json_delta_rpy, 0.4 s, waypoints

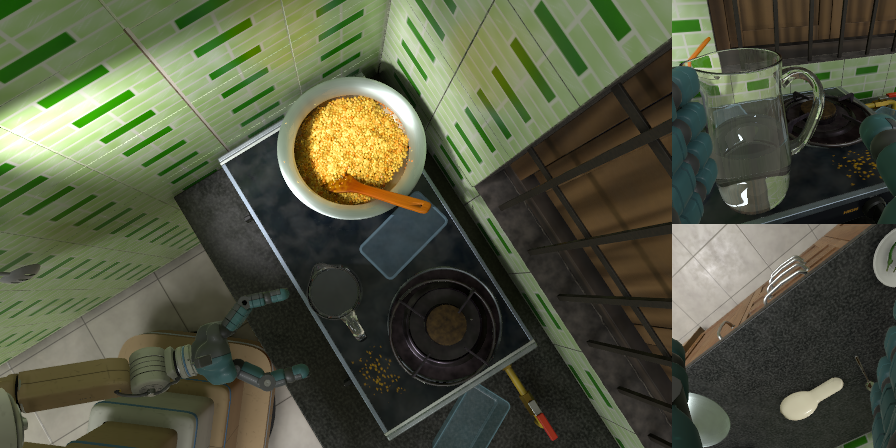R 662 -243 270, 0 0 -100, 0 100 0, 156, tips 0 -96 181, 43 93 184, 14 93 184, -14 93 184, -43 93 184. L 347 374 177, 93 37 -5, 37 -93 -1, 124, tips 0 76 180, 43 -74 184, 14 -74 184, -14 -74 184, -43 -74 184. Camera 445 479 1369, -2 10 -100, 99 12 -1

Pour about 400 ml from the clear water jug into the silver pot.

{"right": {"position": {"x": 0.2, "y": 0.1, "z": -0.2}}, "left": {"position": {"x": 9.3, "y": 35.7, "z": -13.9}, "rotation": {"roll": 2.9, "pitch": -8.1, "yaw": 8.9}, "thumb": {"thumb_x": 0.0, "thumb_y": 0.3, "thumb_z": 0.7}, "index": {"index_x": 0.0, "index_y": 0.2, "index_z": -0.7}, "middle": {"middle_x": 0.0, "middle_y": 0.2, "middle_z": -0.7}, "ring": {"ring_x": 0.0, "ring_y": 0.2, "ring_z": -0.7}, "little": {"little_x": 0.0, "little_y": 0.2, "little_z": -0.7}}}
